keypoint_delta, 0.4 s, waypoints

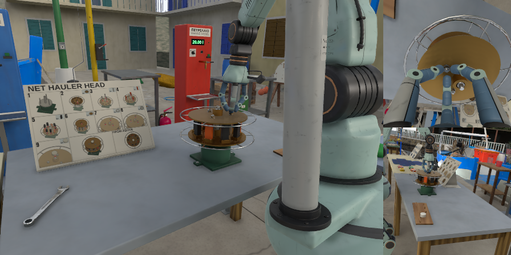R 146 203 847, -7 100 -1, -93 -7 -37, 16, tips 0 -16 146, 14 8 146, -14 8 147. Base. Camera 403, 1 31 95, 100 -2 0

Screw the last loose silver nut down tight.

R500505499483499510520502493t500505500i496498500m505498500 B500500500
